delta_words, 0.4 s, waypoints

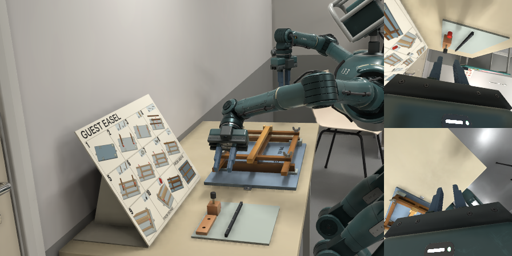R 373 348 1930, 1 100 1, 85 -1 53, 24. L 61 436 1202, -24 57 -78, 95 0 -30, 27. Base. Camera 1323, -2 26 97, 100 6 0

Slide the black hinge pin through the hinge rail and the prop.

R right 0 L left 30 down 36 near 64 tipnear 3 tipleft 1
